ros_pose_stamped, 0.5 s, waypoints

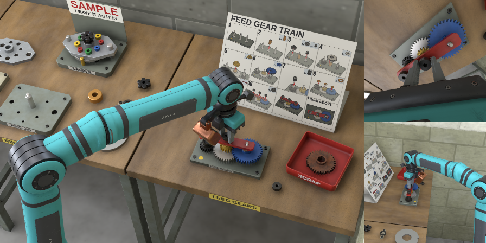R 559 -410 99, 0 0 -100, -39 -92 0, 27. Camera -524 -809 1565, 57 29 -77, 36 -93 -8
pose: {position: {x: 0.5586, y: -0.4100, z: 0.0992}, orientation: {x: 0.980, y: -0.201, z: 0.000, w: 0.001}}
gripper: {position: 0.0266}

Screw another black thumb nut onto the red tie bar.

pose: {position: {x: 0.5579, y: -0.4100, z: 0.0987}, orientation: {x: 0.974, y: -0.228, z: -0.001, w: 0.000}}
gripper: {position: 0.0366}
